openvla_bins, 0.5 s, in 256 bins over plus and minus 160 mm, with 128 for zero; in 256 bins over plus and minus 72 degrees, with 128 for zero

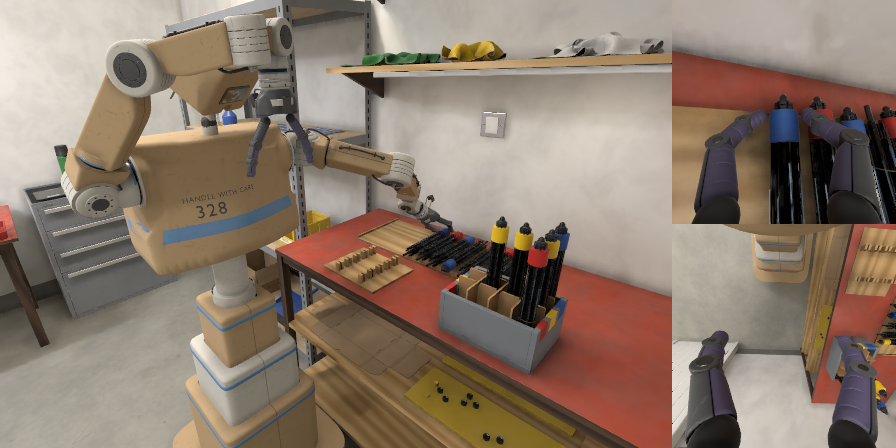R -113 -128 781, 4 92 39, 74 -28 61, 126, tips 0 -74 146, 0 74 147. L 433 25 1485, 72 47 51, 62 -9 -78, 40, tips 0 29 146, 0 -28 146. Base. Camera 1447, -4 -92 -39

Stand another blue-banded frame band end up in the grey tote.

128 128 128 128 128 128 255 128 128 128 128 128 128 130 130 129 128 128 128 64 128 124 128 128 131 128 128 128 128
